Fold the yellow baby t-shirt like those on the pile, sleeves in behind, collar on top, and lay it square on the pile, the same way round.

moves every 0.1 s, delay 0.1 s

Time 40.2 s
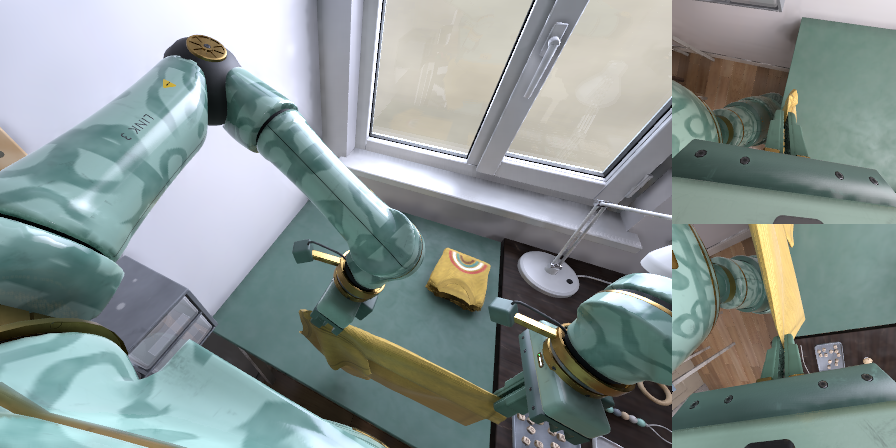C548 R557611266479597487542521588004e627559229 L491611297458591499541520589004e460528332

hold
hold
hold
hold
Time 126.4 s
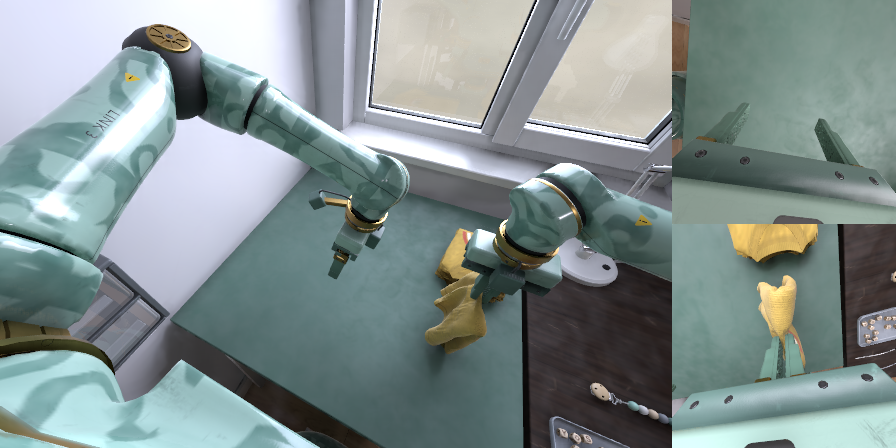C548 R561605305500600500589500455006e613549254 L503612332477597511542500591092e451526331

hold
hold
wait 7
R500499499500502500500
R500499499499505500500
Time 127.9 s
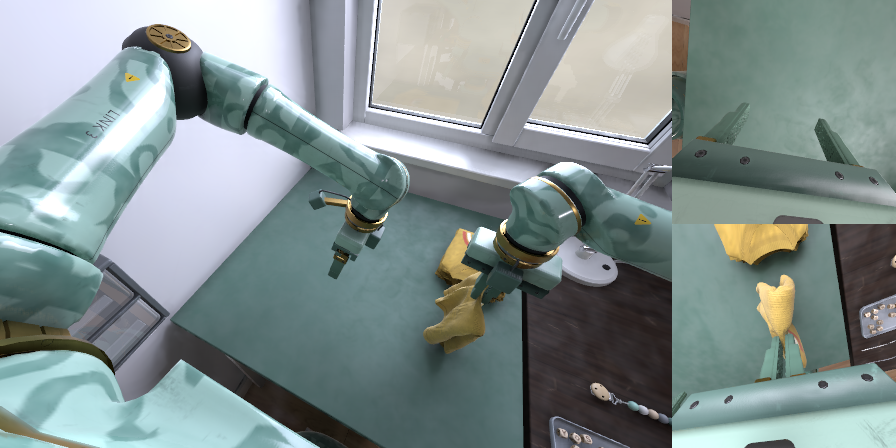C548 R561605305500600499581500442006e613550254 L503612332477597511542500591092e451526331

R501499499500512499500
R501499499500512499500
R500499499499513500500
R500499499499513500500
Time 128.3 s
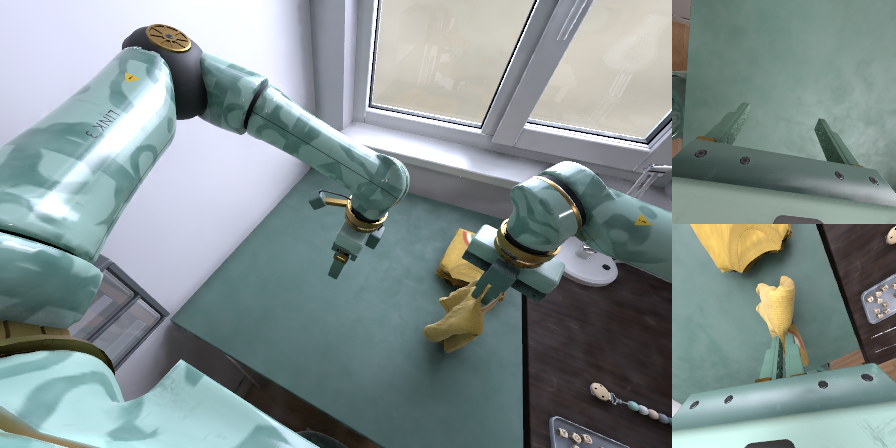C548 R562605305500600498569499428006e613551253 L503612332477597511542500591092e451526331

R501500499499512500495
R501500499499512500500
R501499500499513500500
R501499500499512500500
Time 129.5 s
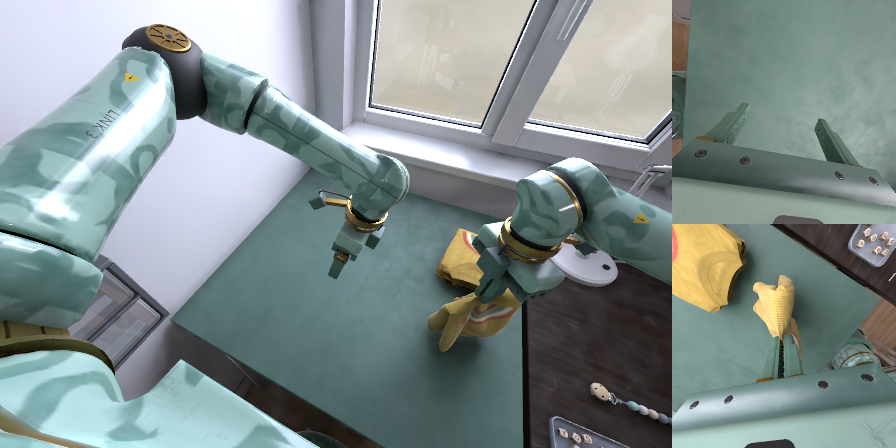C548 R563605305497600493520494402004e612554253 L503612332477597511542500591092e451526331

R501500500498512499500
R501500500498512499500
R501500500498512500500
R501500501498512500500
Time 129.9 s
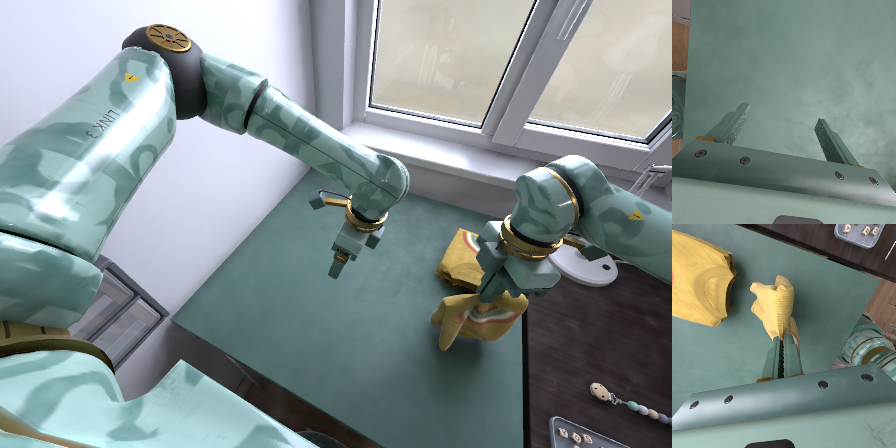C548 R563605305497600491502491400004e611555254 L503612332477597511542500591092e451526331

R501501501498513499500
R501500501498513499500
R501500501498512499500
R501501501498512499500
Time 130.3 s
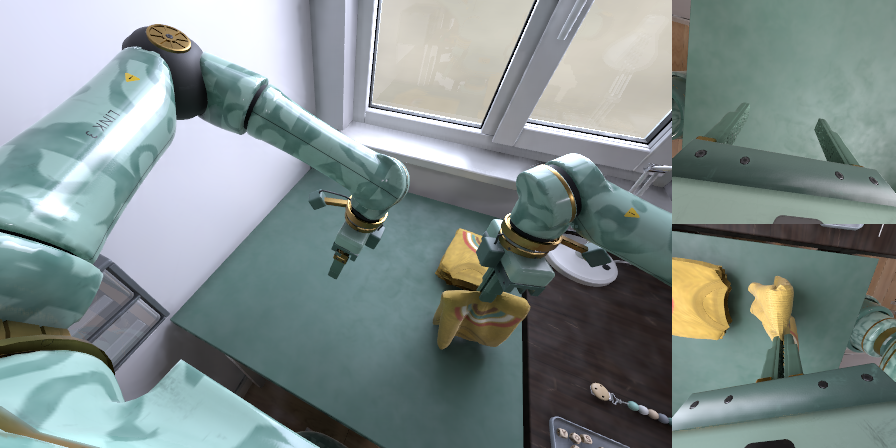C548 R564606306496599488483488402004e610556254 L503612332477597511542500591092e451526331

R502501501498512499500
R502501502498512499500
R502501502498512500500
R502501502498513500500
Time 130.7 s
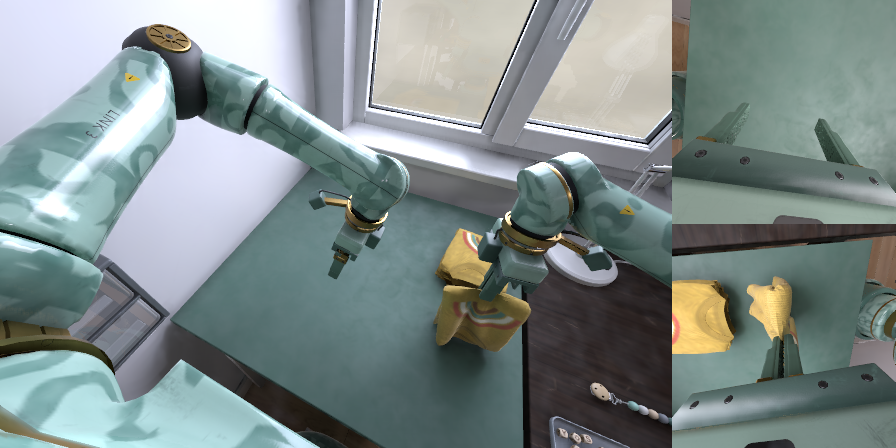C548 R565606307494599486466485407004e610558255 L503612332477597511542500591092e451526331

R502501502498513499500
R502501503498512499500
R503501504498509500500
R504502505498505500500
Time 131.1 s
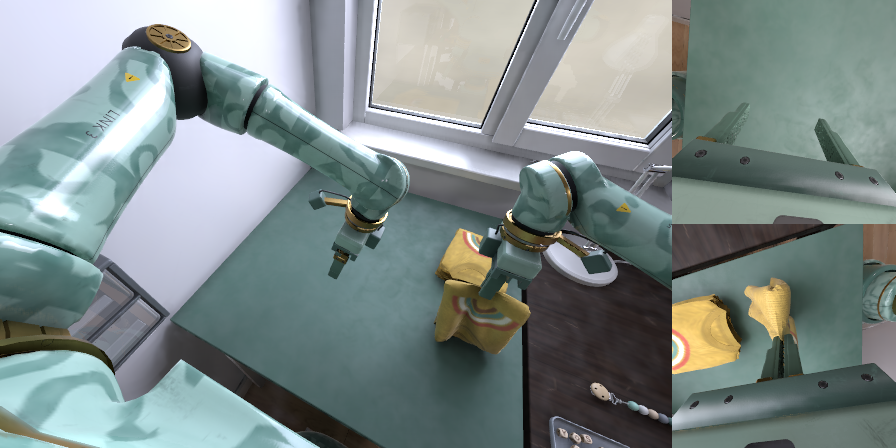C548 R566607308492598484451482415004e609559255 L503612332477597511542500591092e451526331

R506503508498502501500
R507503512497501501500
R508504514497500501500
R509504514498500501500
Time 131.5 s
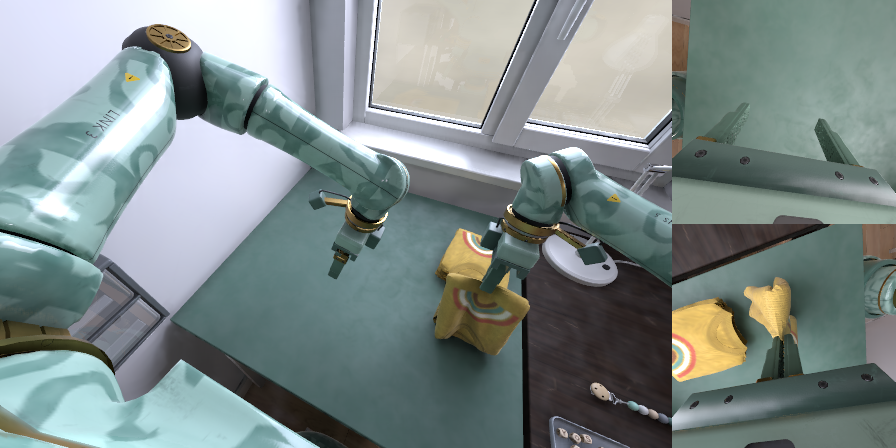C548 R569609313490597480449478417004e606558258 L503612332477597511542500591092e451526331

R509503514
R509501513501500499500
R508501513502500499500
R508501513503500499500
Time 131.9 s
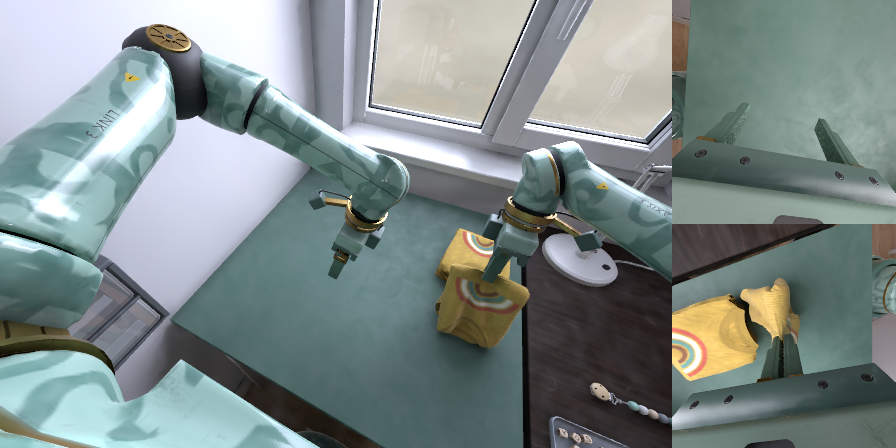C548 R573610319490597480449478417004e603556262 L503612332477597511542500591092e451526331

R509501514503500498500
R509500514503500498500
R508501513503500498500
R508501513504500498500
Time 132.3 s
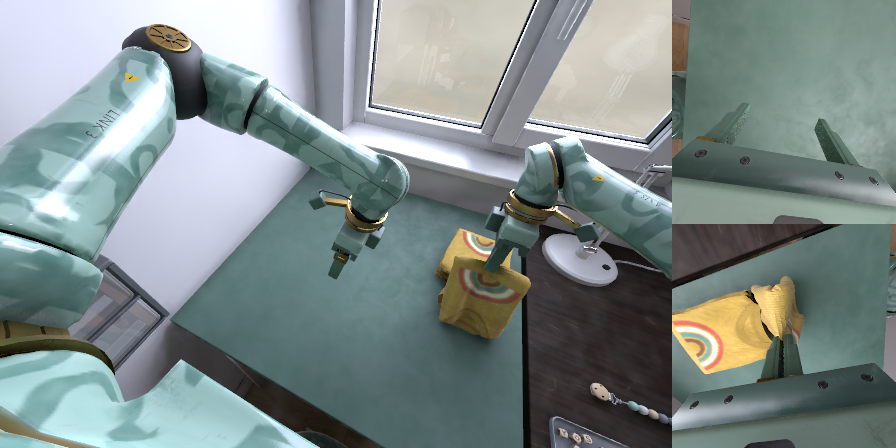C548 R576610325492598484449482416004e600555264 L503612332477597511542500591092e451526331

R509502514504500498500
R509502514505500498500
R508502513505500498500
R507502511504500498500
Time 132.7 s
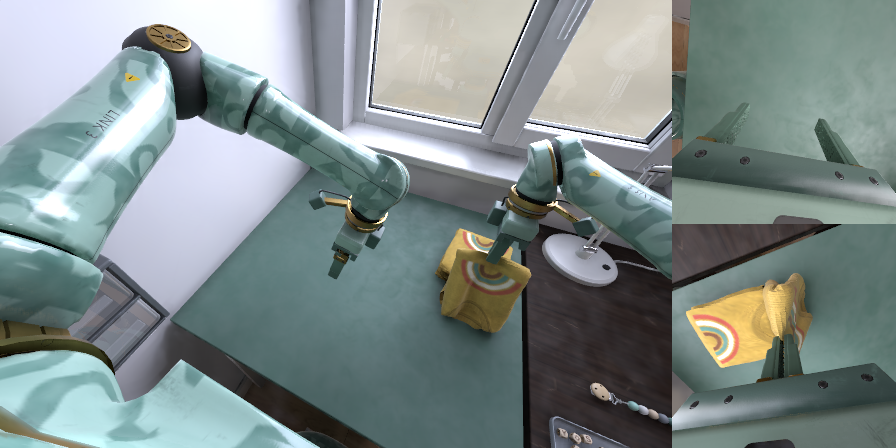C548 R580611331495599490449489415004e598555265 L503612332477597511542500591092e451526331

R506502509503501498500
R505502507503501498500
R502501504502500499500
hold
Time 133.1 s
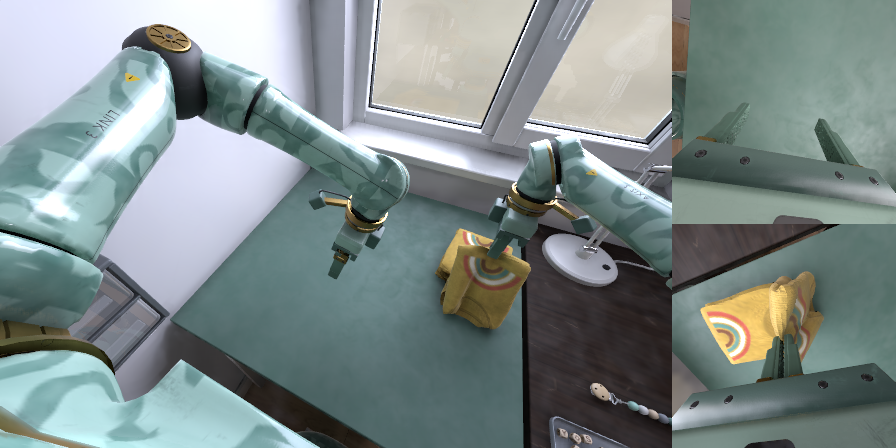C548 R582612334497600494448493415004e597556266 L503612332477597511542500591092e451526331

hold
R500499499
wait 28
R500500502501500500500
R501501505502500499500
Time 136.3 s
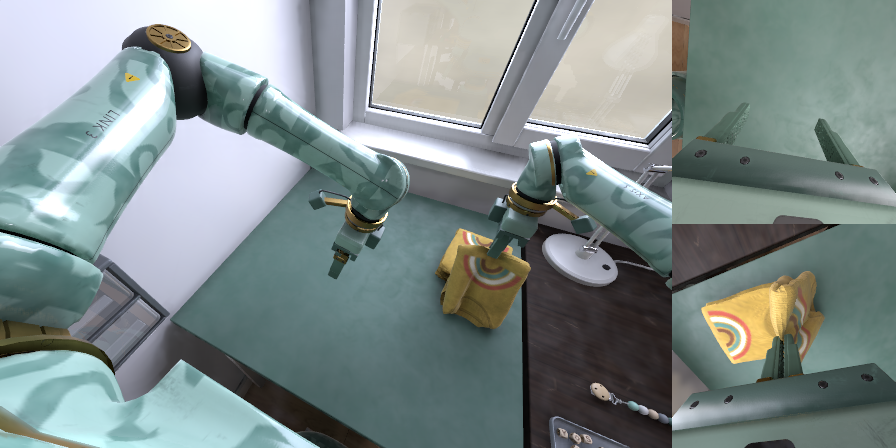C548 R582612335497600494449493415004e597556266 L503612332477597511542500591092e451526331

R502503507503500498500
R503503509503500498500
R504504511504500498500
R505504512505500498500
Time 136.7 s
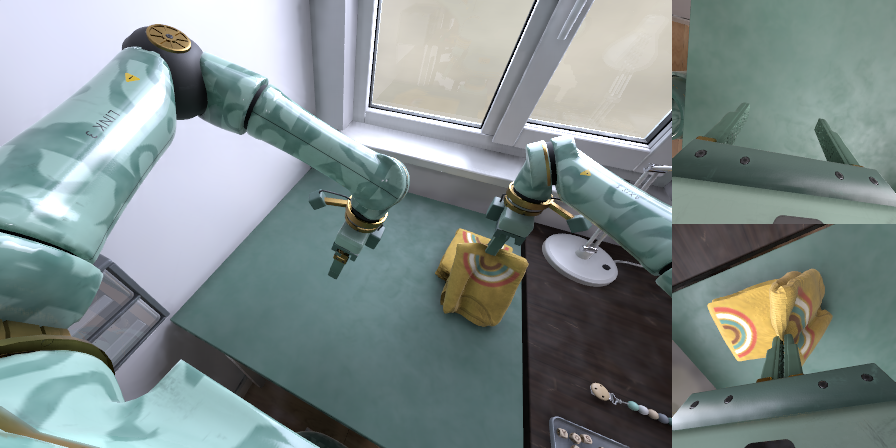C548 R583614339499600498449498414004e595556268 L503612332477597511542500591092e451526331

R504504512505500498500
R505504511505500498500
R505505511505500497500
R506505511505500497500
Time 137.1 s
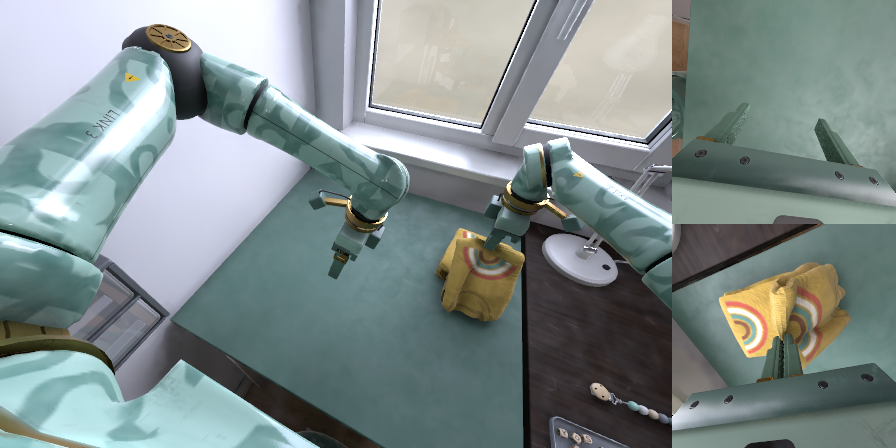C548 R585616344502600505449505414004e592558269 L503612332477597511542500591092e451526331

R506505511505500497500
R506506510506501497500
R506506510506501497500
R507506510506500497500
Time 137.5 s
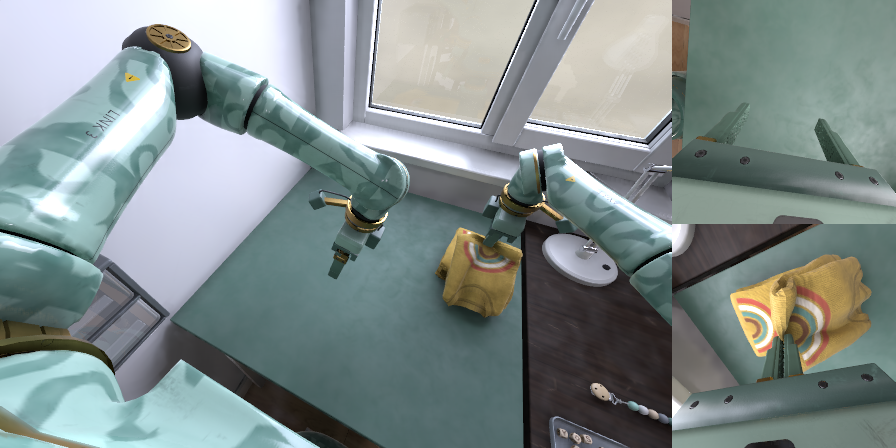C548 R588619348506599513448514415004e591559269 L503612332477597511542500591092e451526331

R507506510506500497500
R506506510506500497500
R506506510506500497500
R506507510506500497500e499502500
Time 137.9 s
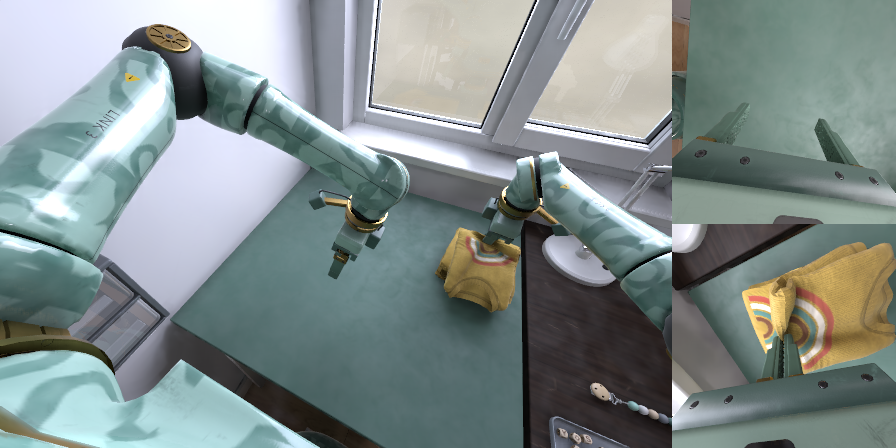C548 R591622353510597521449523417004e589561269 L503612332477597511542500591092e451526331

R506507510506499497500e499501500
R507506509506500497500e499502499
R506506508506500498500
R505506508506500498500
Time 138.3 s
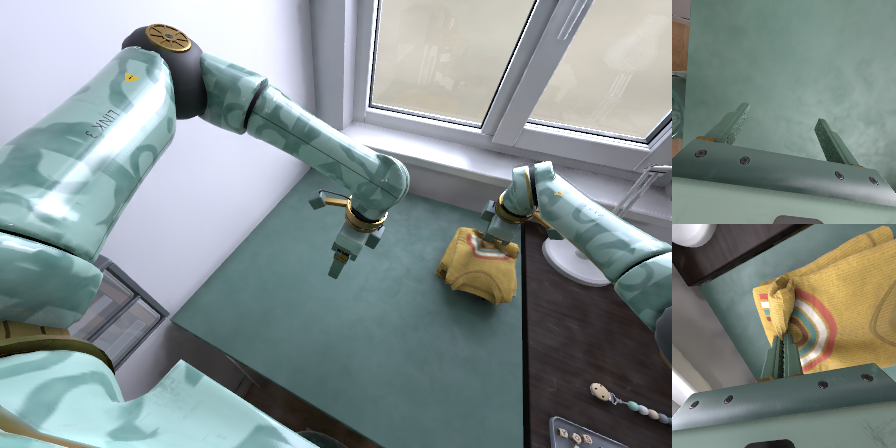C548 R593625357513595529450532419004e589562269 L503612332477597511542500591092e451526331

R504505507505500498500
R503503505504500498500
hold
hold
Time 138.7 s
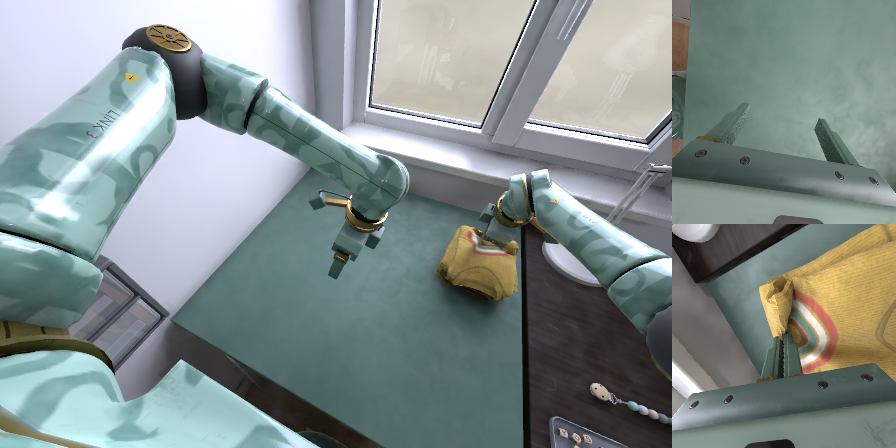C548 R595627359515593534451537421004e588564269 L503612332477597511542500591092e451526331

hold
hold
R500500500
hold
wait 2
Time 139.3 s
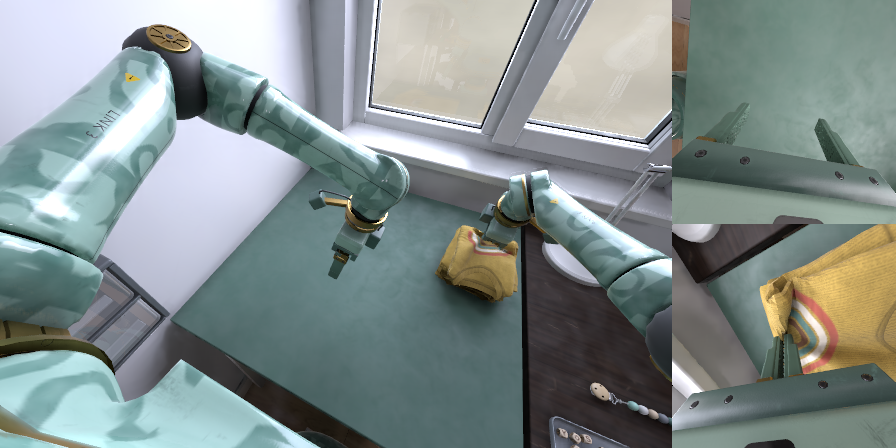C548 R595627360515593534451537421004e588564269 L503612332477597511542500591092e451526331

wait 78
R500499501
R501500502501502500500
R501500504501503500500
R501501506502504500500
R502501507502504500500
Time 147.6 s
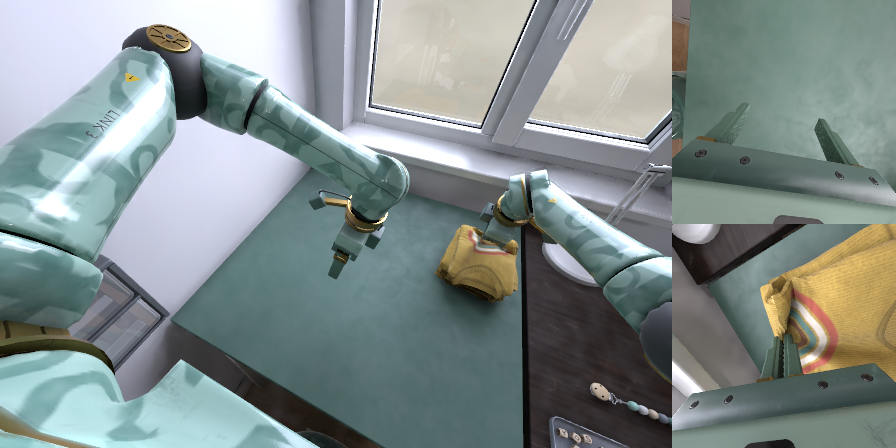C548 R595627361516593534449538423004e585564271 L503612332477597511542500591092e451526331

R502503506502504501500
R503504506502504501500
R503505505502504500500
R502504504502503500500
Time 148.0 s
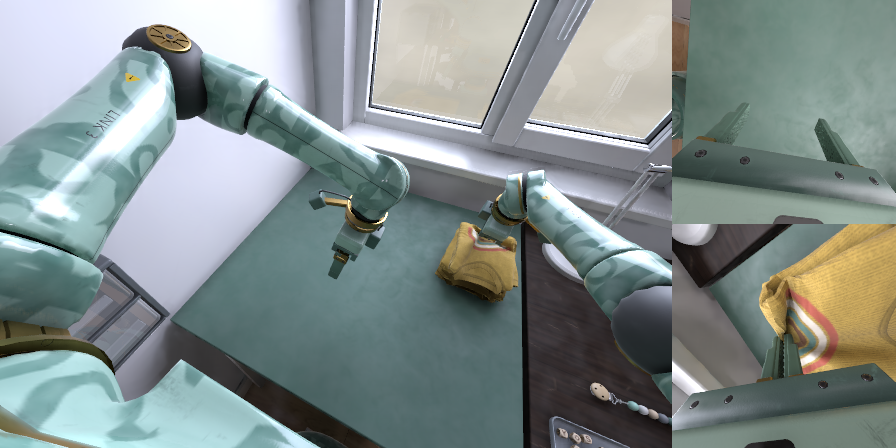C548 R596629364517592536444538427004e578563274 L503612332477597511542500591092e451526331

R501503503
R500502501501501500500
hold
hold
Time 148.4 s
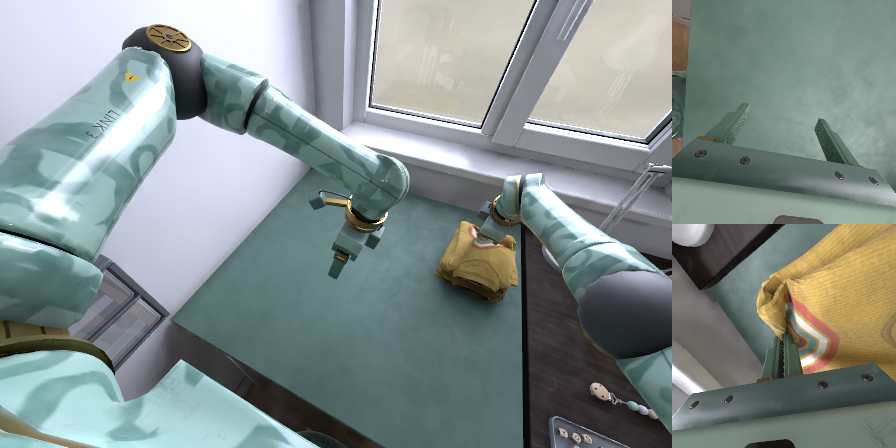C548 R597630365518591537442540429004e573562276 L503612332477597511542500591092e451526331

hold
hold
hold
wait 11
R500500500500500500512
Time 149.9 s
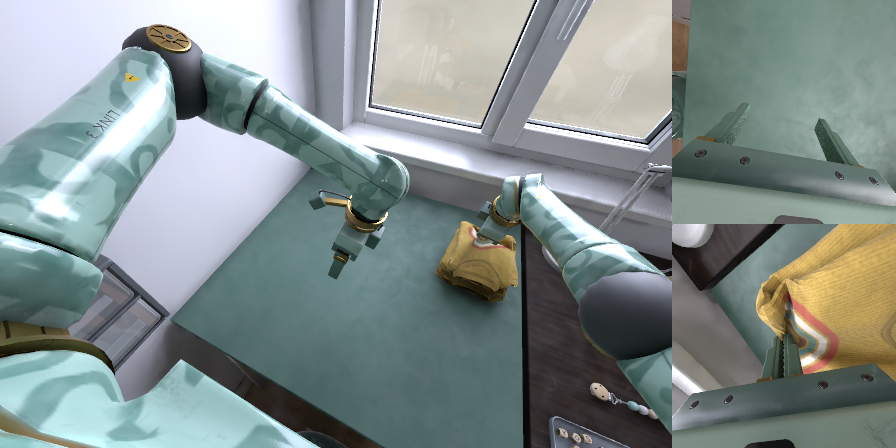C548 R597630365518591536442540429004e573562276 L503612332477597511542500591092e451526331

hold
hold
hold
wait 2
R501498502502500500500e508503497
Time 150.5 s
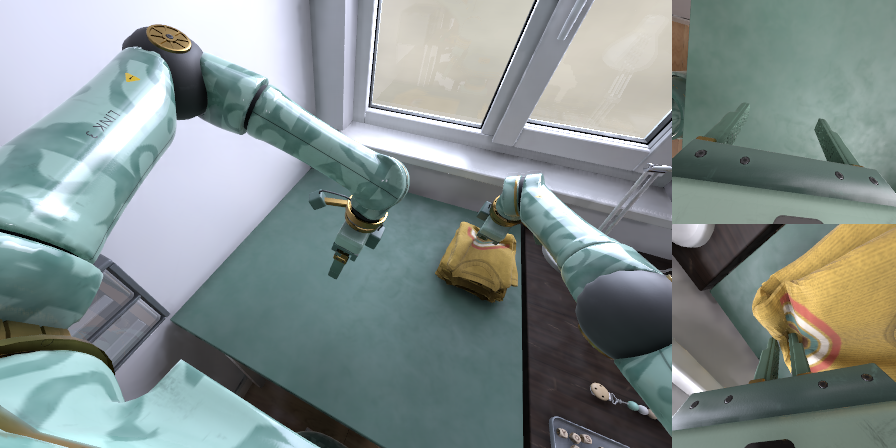C548 R597630365518591537442540429016e573562276 L503612332477597511542500591092e451526331

R503497504504500499500e514505494
R505495506505500498500e516505493
R504491507506500497500e516504494
R503487507505500497500e516501494
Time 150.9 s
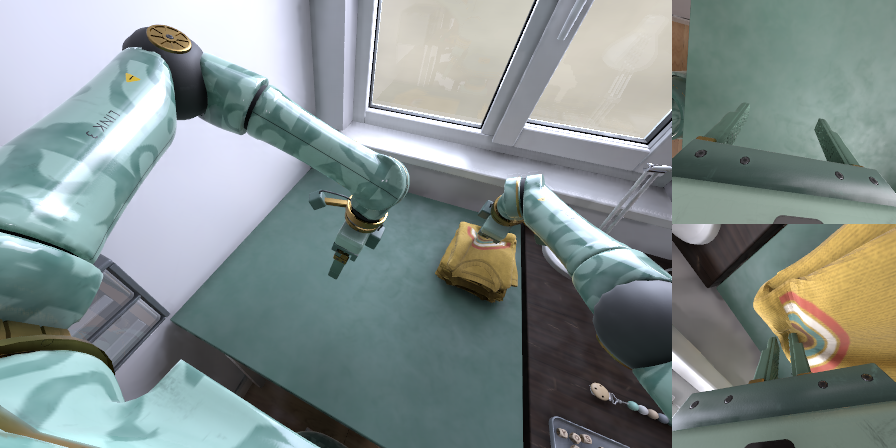C548 R598628367520588543443546432016e579563273 L503612332477597511542500591092e451526331

R503484505505500498500e515498495
R503483502502500500500e512493497
R501483499499500501500e509490499
R499484497498500501500
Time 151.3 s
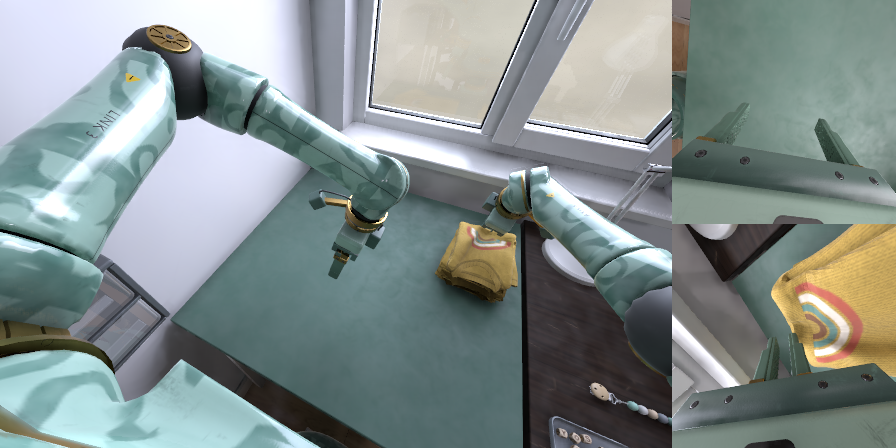C548 R599621368521587545443549433016e584561272 L503613332477597511542500591092e451526331

R498484496497500501503
R498485494496499501500
R497486493495498502503
R496488491493497502500
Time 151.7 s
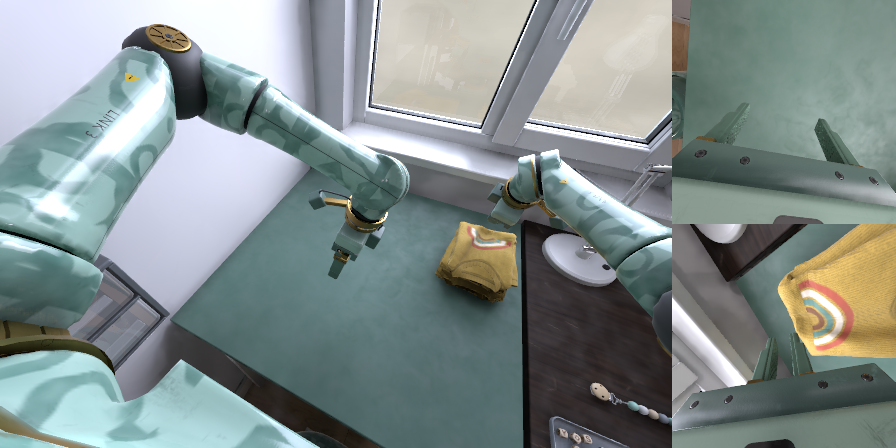C548 R598615366519589541444544430022e587557272 L503612332477597511542500591092e451526331

R496489489492496502504
R495490487492496502500
R495490485493496502503
R494492484493497502500
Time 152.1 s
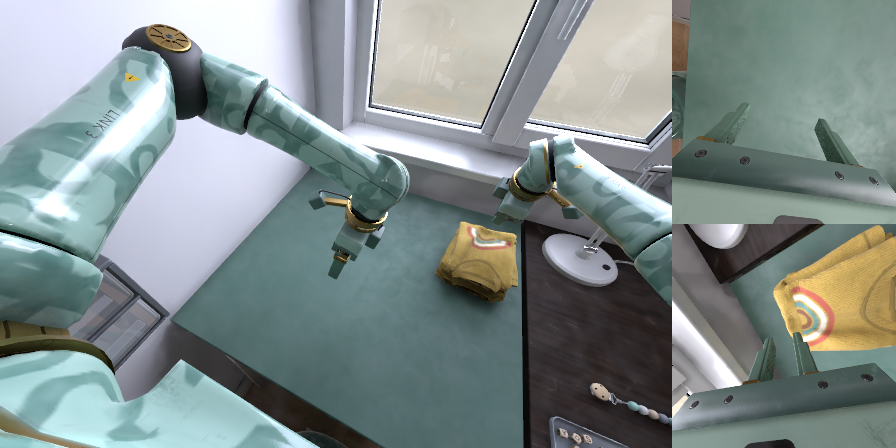C548 R596611361515594531447534422029e590553271 L503612332477597511542500591092e451526331

R495493484493497502500
R495494487494497502500
R497496490496498502500
R498498494498499501500
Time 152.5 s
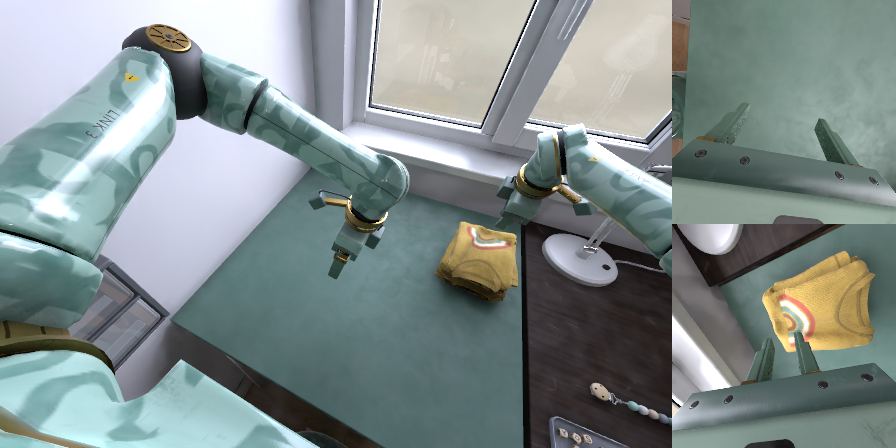C548 R595609355511596524450526418029e593551270 L503612332477597511542500591092e451526331

R499499498
hold
hold
R502501499
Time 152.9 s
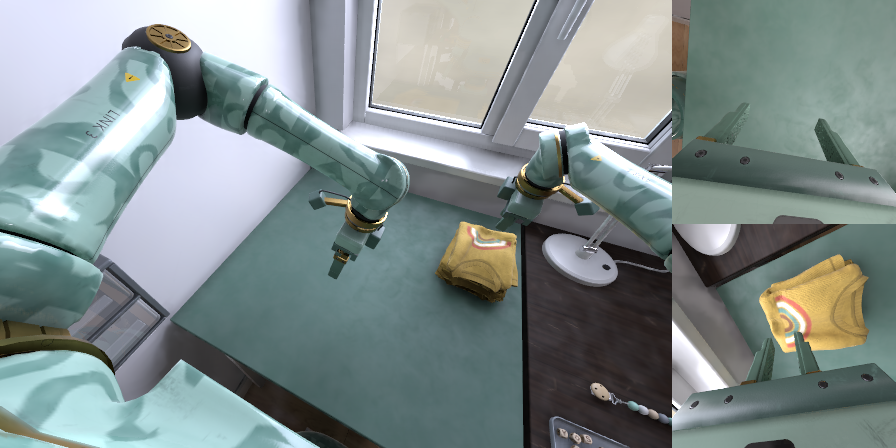C548 R594609355511597523450526417029e593551270 L503612332477597511542500591092e451526331

R504503499501500499497
R507505499502500499500
R509506499503500499497
R510507499503500499500
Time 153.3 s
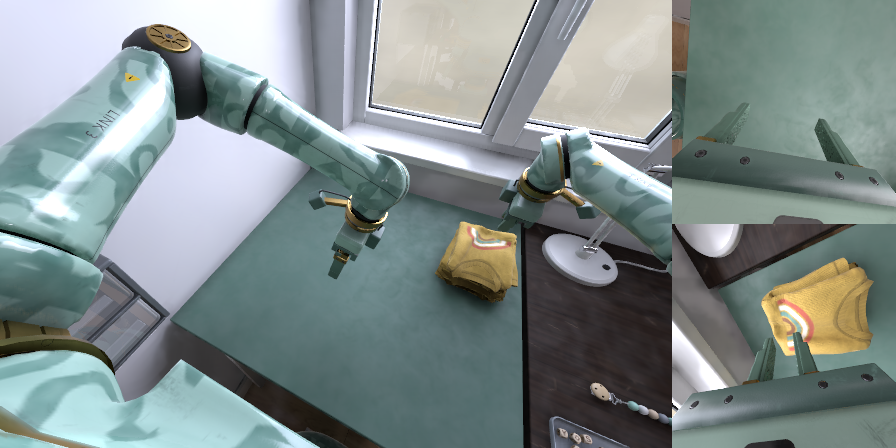C548 R597611355512596526450528418023e595553268 L503612332477597511542500591092e451526331

R510508500503500498497
R510509500503500498500
R509509500503500499496
R509509501503500499500
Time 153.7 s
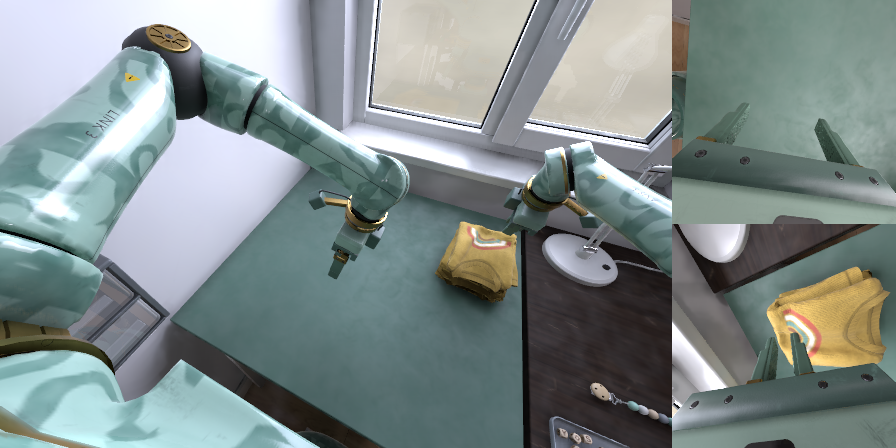C548 R601615355514594530451533419016e597556266 L503612332477597511542500591092e451526331

R508509501503500499500
R507510501503500498500
R506510502503500498500
R506510502503500499500
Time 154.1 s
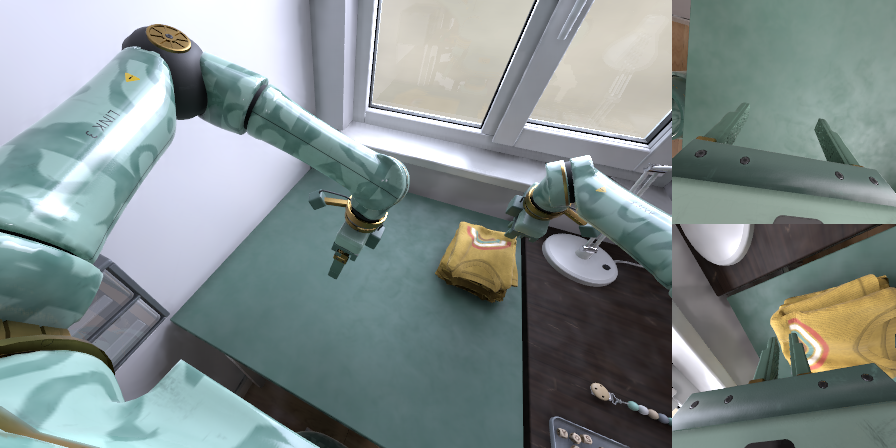C548 R605619356516593534451537421016e597559265 L503612332477597511542500591092e451526331

R505511502502500499497
R505512503502500498500
R504511503503500498500
R503512503
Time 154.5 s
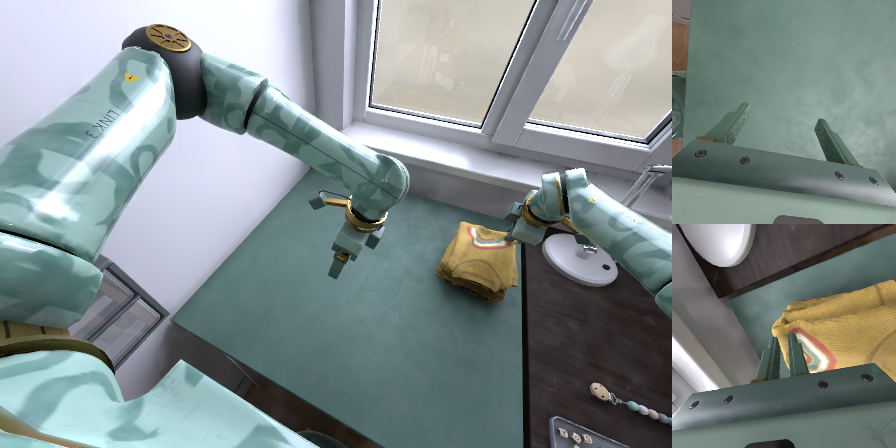C548 R607624357518591537452541422013e596562265 L503612332477597511542500591092e451526331

R503511503
R501511503501500500500
R501510502
R501509501
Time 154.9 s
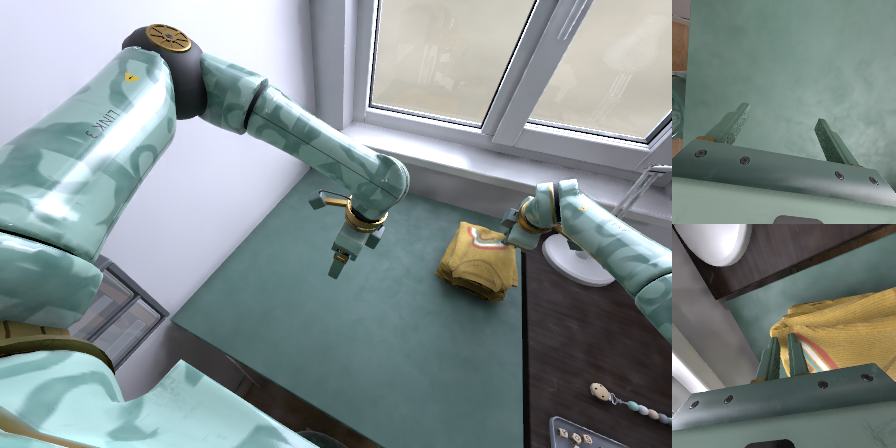C548 R608629359518591538452542423013e592564267 L503612332477597511542500591092e451526331

R500506501
hold
hold
hold
R501500500
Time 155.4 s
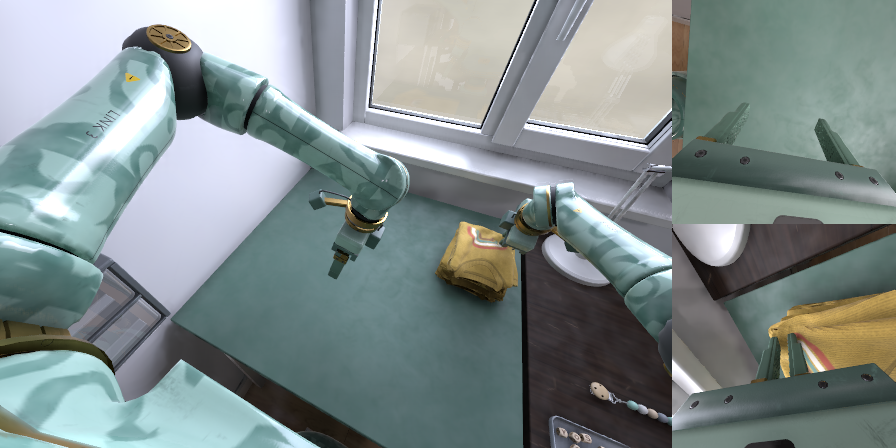C547 R608630359518591538452542423013e591564268 L503612332477597511542500591092e451526331

R501495500
R501489500
R501484499500500500503
R501483497499500500500
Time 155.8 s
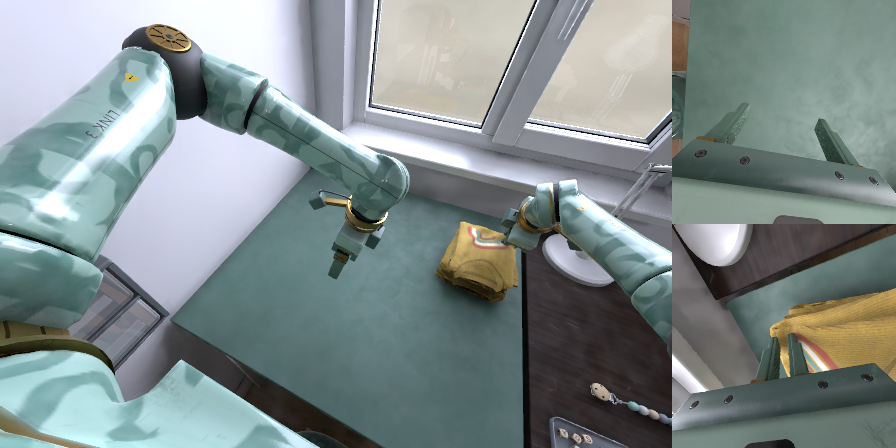C548 R608627359518591538452542423013e593562266 L503612332477597511542500591092e451526331

R502485494497500501506
R503487489494500503500
R504488484492500504505
R505490480492500504500
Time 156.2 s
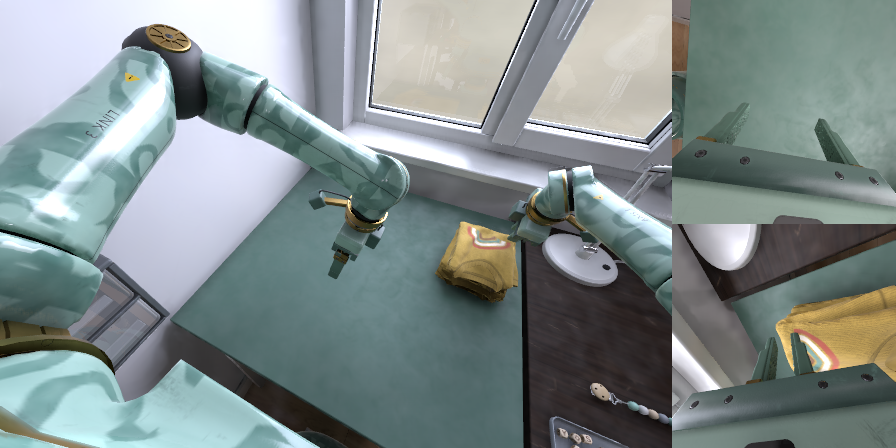C548 R609621356515593532451536420025e597558266 L503612332477597511542500591092e451526331

R504493477492500504504
R503497477491500504500
R501500478492500504504
R499503477492500504500
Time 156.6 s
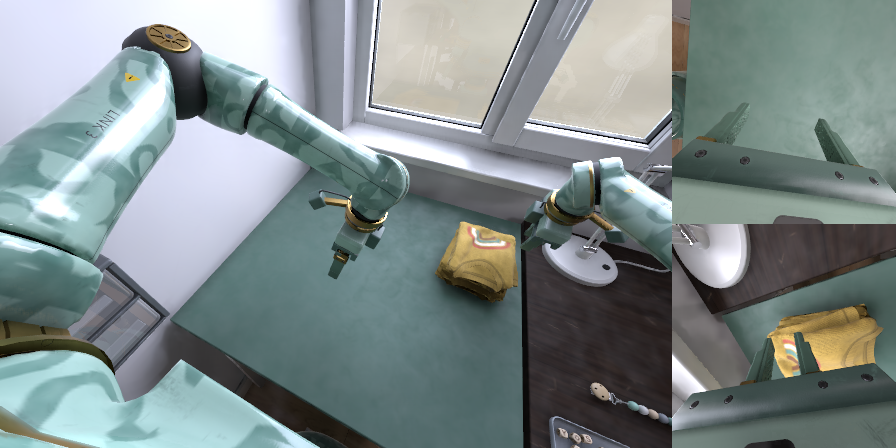C548 R611619347510597521450523417033e602556262 L503612332477597511542500591092e451526331

R499506475492500504504
R497508476493500504500
R497509479493500504503
R498510484493500503500
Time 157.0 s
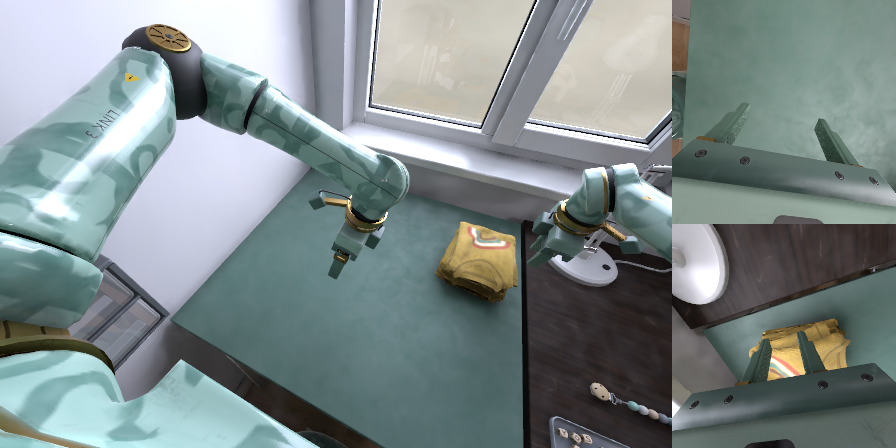C548 R610622337505599510449511415040e606557259 L503612332477597511542500591092e451526331

R499511488493500503500
R499513492495500502500
R500515495497500501500
R500513497498500501500
